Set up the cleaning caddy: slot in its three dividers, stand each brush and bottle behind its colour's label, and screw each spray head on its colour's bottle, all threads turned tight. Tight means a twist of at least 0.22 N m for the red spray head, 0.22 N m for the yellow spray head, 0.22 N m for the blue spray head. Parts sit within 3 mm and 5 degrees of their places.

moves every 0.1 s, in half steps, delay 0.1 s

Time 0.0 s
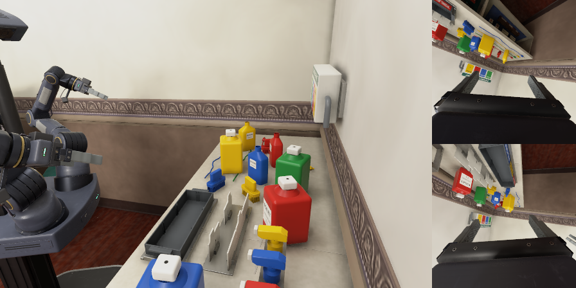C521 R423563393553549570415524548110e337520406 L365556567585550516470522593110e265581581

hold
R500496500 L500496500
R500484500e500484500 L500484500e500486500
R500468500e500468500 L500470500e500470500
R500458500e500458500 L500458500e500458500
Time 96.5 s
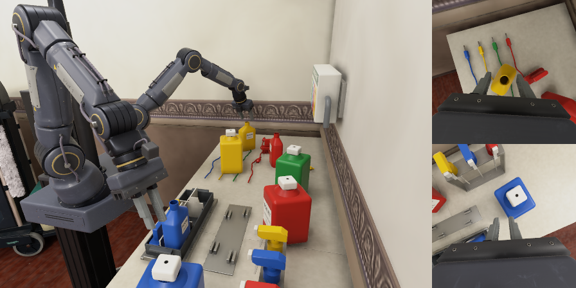C521 R469588364530593478441500419021e401487416 L541603617528589536579500439056e471516550

hold
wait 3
L499498496
L498496494
hold
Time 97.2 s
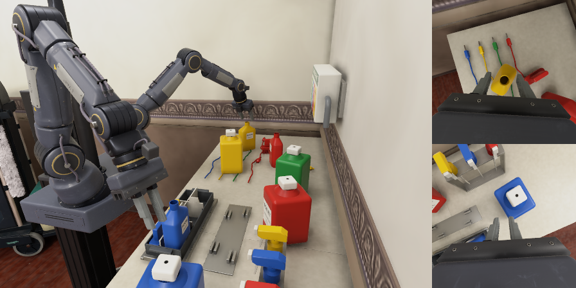C521 R469588364530593478441500419021e401488416 L541603617528589536579500439056e471516550

hold
hold
L497500499
L497504497
L499508496
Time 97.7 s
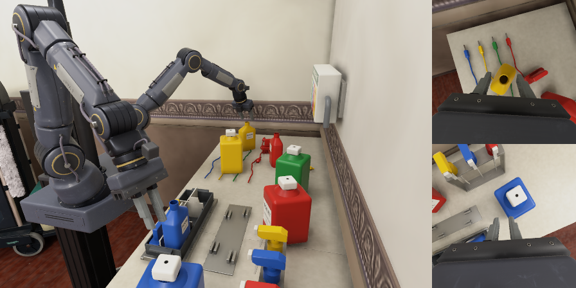C521 R469588364530593478441500419021e401487416 L541603617528589536579500439056e471516550

L499510496
L497510497
L497508497
L499508496
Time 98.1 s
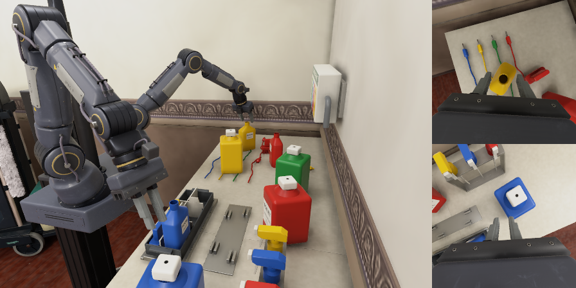C521 R469588364530593478441500419021e401488416 L541606616528589536579500439056e472516550

L499508498
L497508499
L497506499
L497508499
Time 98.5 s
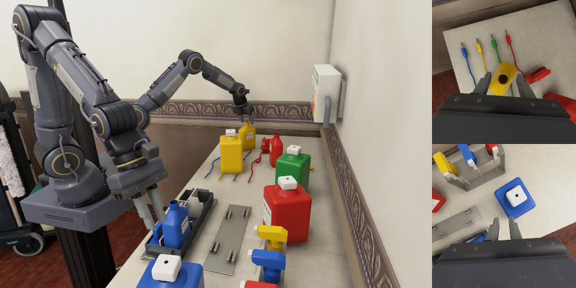C521 R469588364530593478441500419021e401487416 L541608616528589536579500439056e472517550

L497508499
L497506499
L498504501
L498504501
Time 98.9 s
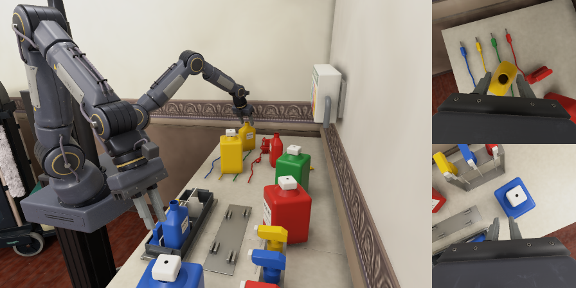C521 R469588364530593478441500419021e401487416 L541610616528589536579500439056e473518550

hold
hold
hold
L497498499500500500465
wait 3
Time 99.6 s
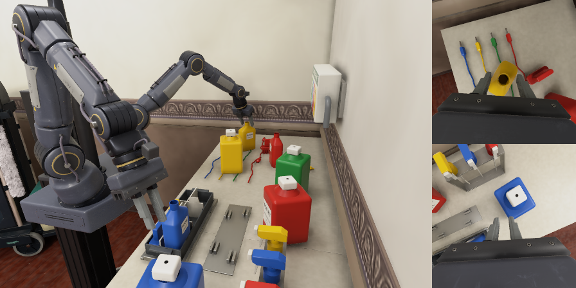C521 R469588364530593478441500419021e401487416 L541611616528589536579500439056e473519550

hold
hold
hold
hold
L497492499500500500492
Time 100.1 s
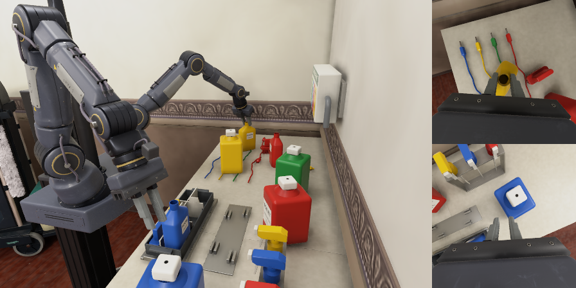C521 R469588364530593478441500419021e401487416 L541611616528589536579500439026e473519550

L497480499
L499462496
L499446492
L504434475502502499500
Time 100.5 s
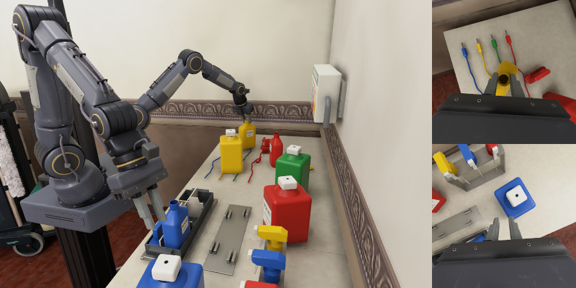C521 R469588364530593478441500419021e401488416 L541607616528589536579500439026e472517550

L511432449500504500500
L516430422500508500500
L518432404500514500500
L517438396500518500500
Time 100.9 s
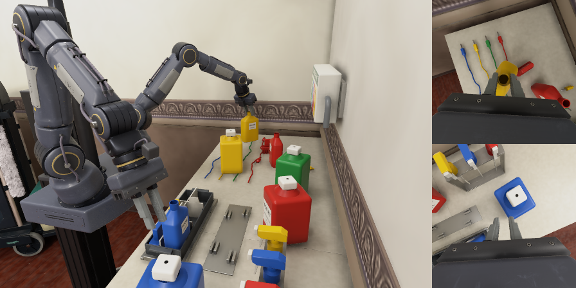C521 R469588364530593478441500419021e401487416 L544592603530589535576500435026e467509543

L517442389500522500500
L513450386500526500500
L510456388500528500500
L505460387500532500500
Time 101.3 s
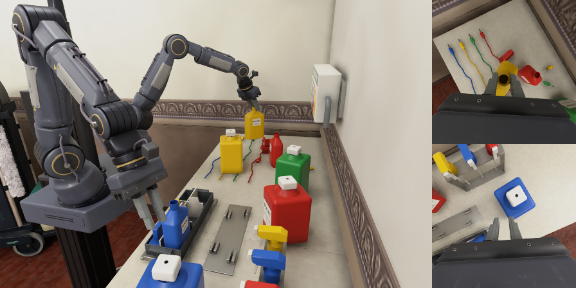C521 R469588364530593478441500419021e401487416 L548580579536589530564500423026e460501535

L500466385499536498500
L496472386497538499500
L491478390498540501500
L487484390500546500500
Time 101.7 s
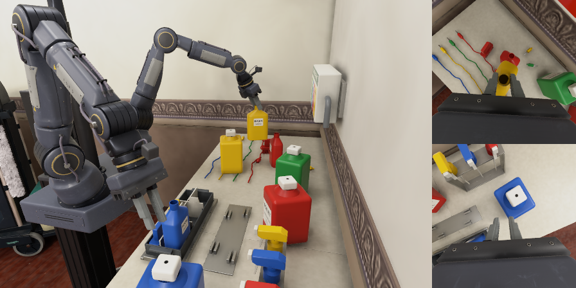C521 R469588364530593478441500419021e401488416 L548573555543589519541500409026e451496533

L483490391500548500500
L478494395500548500500
L472496395500550500500
L468500397498552501500
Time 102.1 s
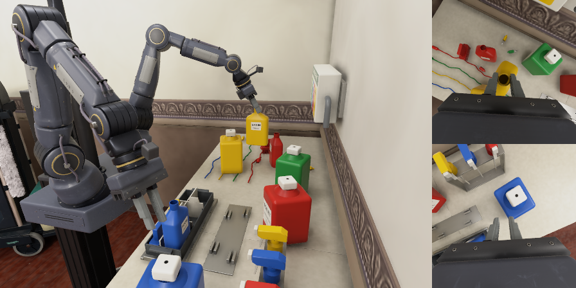C521 R469588364530593478441500419021e401488416 L544572531546589503506500400026e444493534

L466502402498552501500
L461506401500554500500
L456506405500552500500
L452508405498552501500
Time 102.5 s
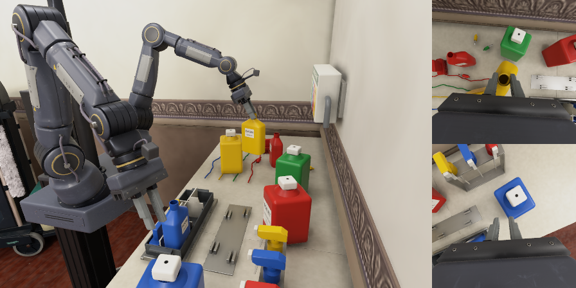C521 R469588364530593478441500419021e401488416 L537573509544589485466500406026e441492536

L449510408498550501500
L445510407500550500500
L443508408500548500500
L437508410500546500500
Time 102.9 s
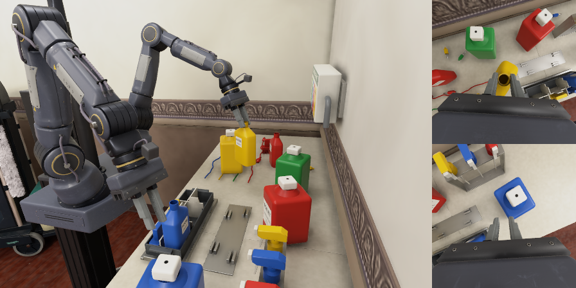C521 R469588364530593478441500419021e401488416 L526575489535589470434500425026e440492537

L433510412500544500500
L427508412498542501500
L423506413498538501500
L419506415500534500500
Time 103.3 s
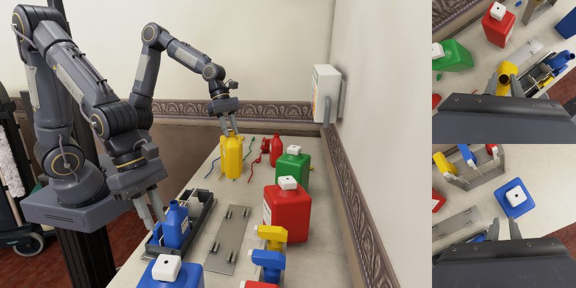C521 R469588364530593478441500419021e401488416 L513577472524589461415500447026e441492536

L416506416500532500500
L412504417500528500500e498496473
L409506421500524500500e495496470
L408510423500522500500e499496468
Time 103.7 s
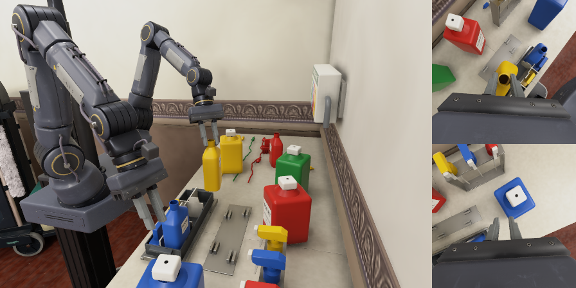C521 R469589364530593478441500419021e401488416 L493579451514589456404500471026e441491531

L413514432498518501500
L432518448499512503500
L454526468501508502500
L475528486500506500500
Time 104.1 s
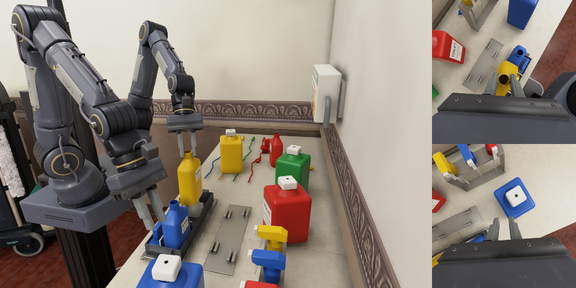C521 R469588364530593478441500419021e401488416 L478582438508589454402500482026e441491525

L490518497
L496510501
L499504503
hold
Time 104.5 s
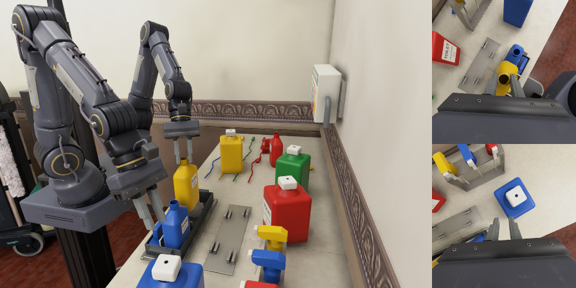C521 R469589364530593478441500419021e401488416 L475587436507589454401500485026e443491522

hold
hold
L498498501
hold
L499500503
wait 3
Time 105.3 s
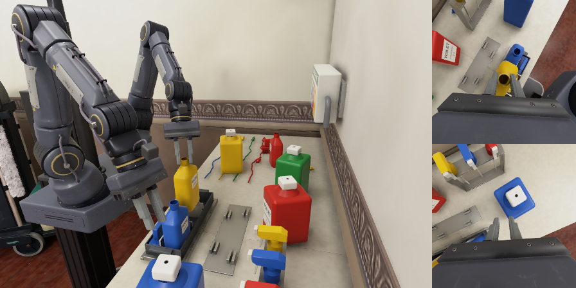C521 R469589364530593478441500419021e401488416 L475587436507589454401500484026e443491522

L499500503
L499504503
L500508504
L499510503
L499510503
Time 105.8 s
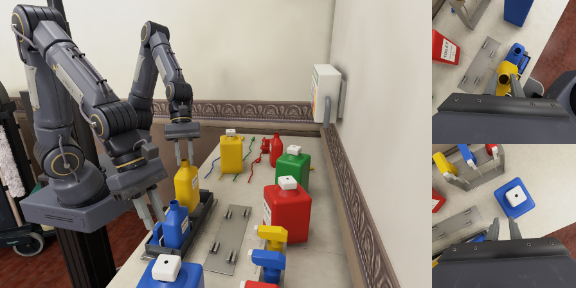C521 R469589364530593478441500419021e401488416 L475588437507589454401500485026e443491521

L499510503
L499510503
L498510501
L498510501
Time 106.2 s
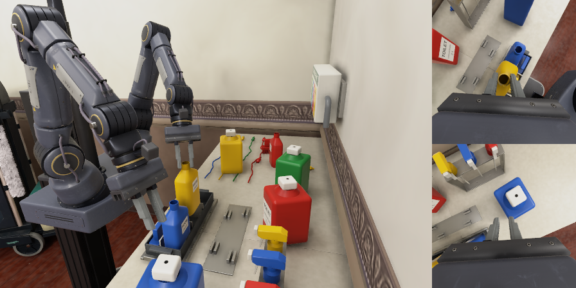C521 R469589364530593478441500419021e401488416 L475591437507589454401500485026e444492520

L497510503
L497510503
L498508501
L500508500
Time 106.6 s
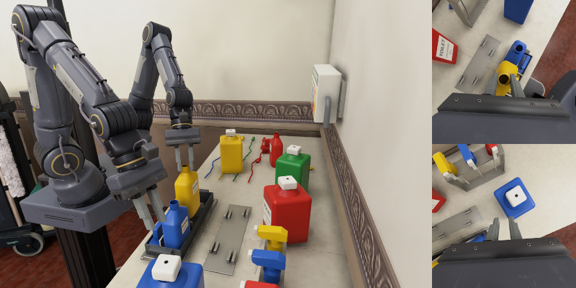C521 R469589364530593478441500419021e401488416 L475593437507589454401500485026e445492519

L499510503
L499510503
L498508501
L498508501
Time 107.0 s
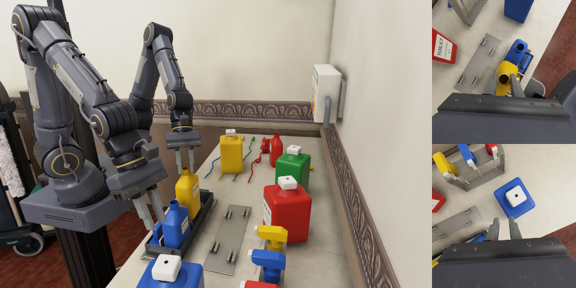C521 R469589364530593478441500419021e401488416 L475596437507589454401500484026e447493518

L496510501
L497510503
L499510503
L498510501
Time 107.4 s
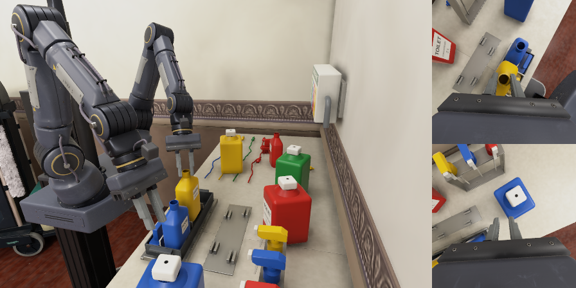C521 R469589364530593478441500419021e401488416 L475598437507589454401500484026e448493517

L498510501
L498508501
L499510503
L499510503
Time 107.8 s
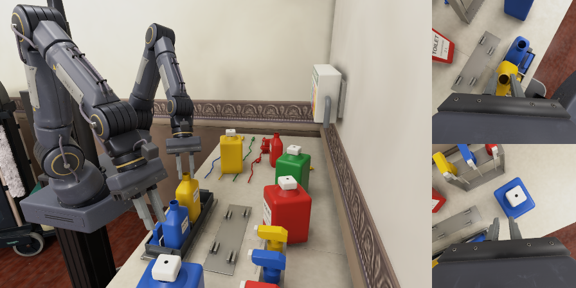C521 R469589364530593478441500419021e401488416 L475600437507589454401500485026e449494516

L499510503
L498508501
L498508501
L498510501
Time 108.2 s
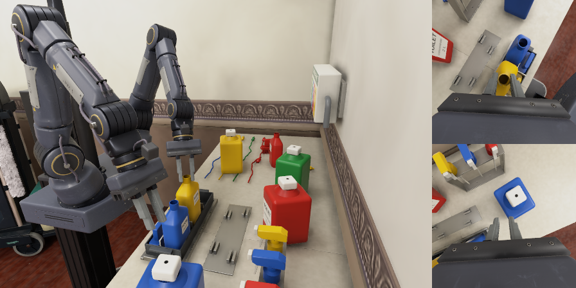C521 R469589364530593478441500419021e401488416 L475603437507589454401500485026e450495514

L499510503
L499510503
L498508501
L496508501
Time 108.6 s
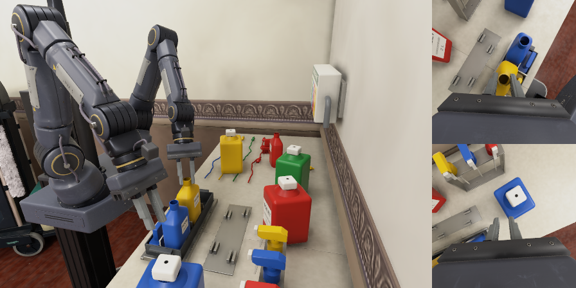C521 R469589364530593478441500419021e401488416 L475605437507589454401500484026e452495513

L496510501
L499510503
L499510503
L498510501
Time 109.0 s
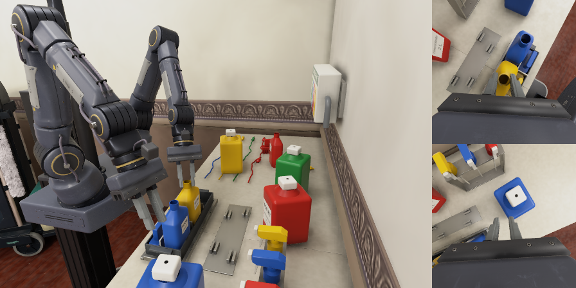C521 R469589364530593478441500419021e401488416 L475608437507589454401500484026e453496512

L498508501
L498506501
L499506503
L499506503
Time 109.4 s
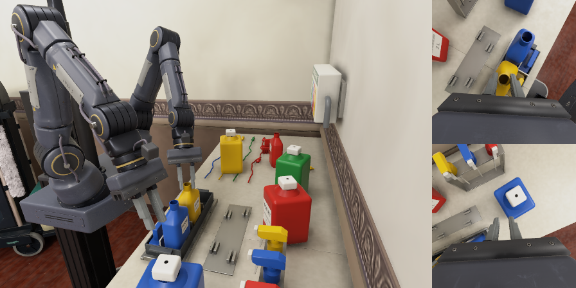C521 R469589364530593478441500419021e401488416 L475610437507589454401500485026e454497510

L499506503
L499498503
L499498503
hold
hold
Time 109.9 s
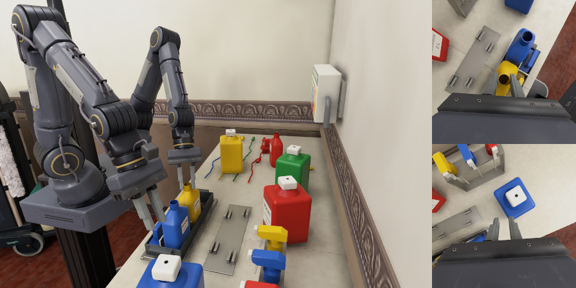C521 R469589364530593478441500419021e401488416 L475610437507589454401500485026e455497510

hold
hold
L498498501499500498517
hold
L498498501500500500500
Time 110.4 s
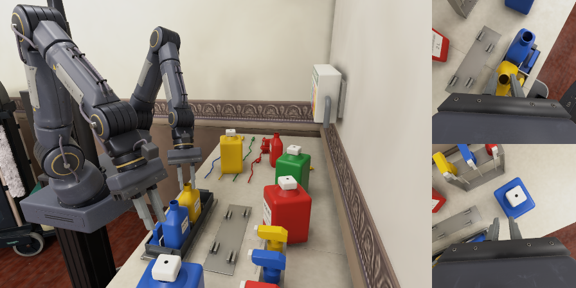C521 R469589364530593478441500419021e401488416 L475610437507589454401500485026e454497510

hold
L499500503
hold
L496498501
L496486501
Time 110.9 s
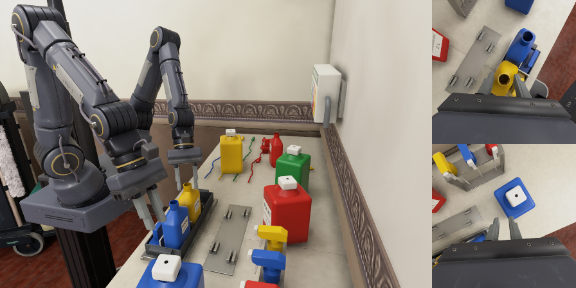C521 R469589364530593478441500419021e401488416 L475610437507589454401500484043e454497510

L499472503
L502458506
L502450512500498500500
L514456538500496500500
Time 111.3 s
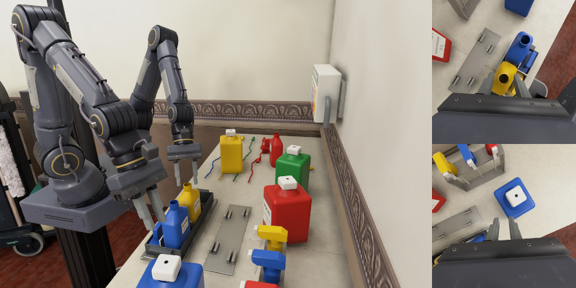C521 R469589364530593478441500419021e401488416 L475606437507589454401500484043e452495513

L527472567500494500500
L541486594500490500500
L548494608500486500509
L552500613500484500500
